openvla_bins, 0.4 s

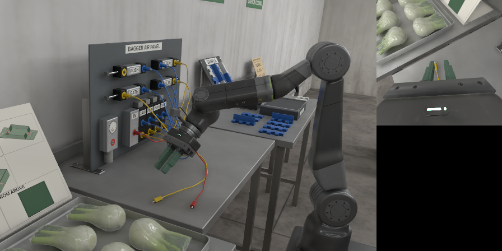R -78 124 1090, -60 77 -23, -62 -27 73, 24. Base. Camera 538, 6 -95 -29

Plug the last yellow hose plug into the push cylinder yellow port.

123 169 123 130 96 119 56 128 128 128
